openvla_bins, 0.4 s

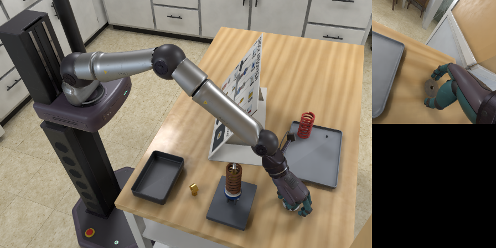R 325 242 1007, 8 70 71, 71 47 -53, 59, tips 15 9 125, 24 83 126, 6 83 126, -10 42 57, -22 41 51. Base. Camera 930, -7 -70 -71

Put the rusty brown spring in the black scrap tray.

119 91 91 128 130 130 173 128 130 128 128 126 128 128 127 128 128 129 132 129 127 132 128 128 128
